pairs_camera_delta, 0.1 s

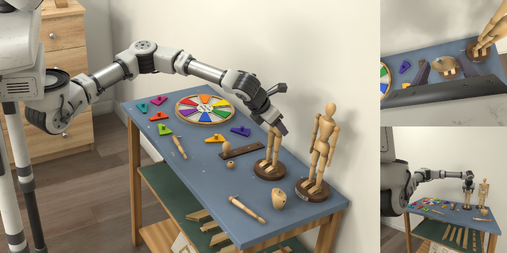R 280 -2 1542, 52 51 69, 49 49 -72, 68. Base. Camera 993, 4 -85 -53

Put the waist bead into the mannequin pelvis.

position x=-11 y=-11 z=-14
